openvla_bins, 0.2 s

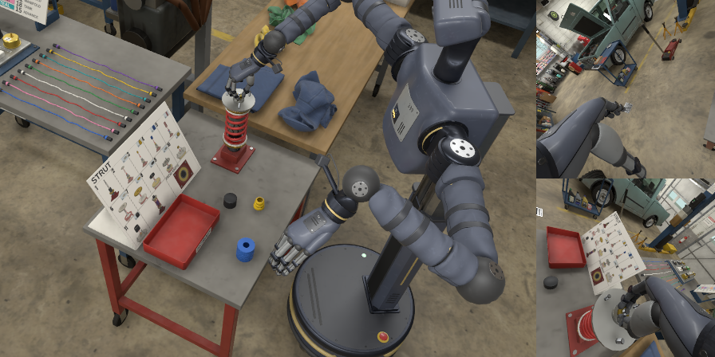R -97 -287 1814, -12 64 76, -95 15 -27, 9, tips 14 35 123, 23 55 124, 7 62 125, -10 43 56, -22 42 51. L 61 158 1146, -12 64 76, 86 -32 40, 96, tips 15 12 123, 21 -106 124, 4 -106 125, -13 -107 122, -28 -104 102. Base. Camera 1512, 11 -65 -76

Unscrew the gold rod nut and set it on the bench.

128 128 128 133 102 96 0 128 129 127 128 126 128 128 127 128 128 128 128 128 128 128 128 128 128 128 128 128 255 128 128 128 128 128 128 128 128 128 128 128 128 128 128 128 128 128 128
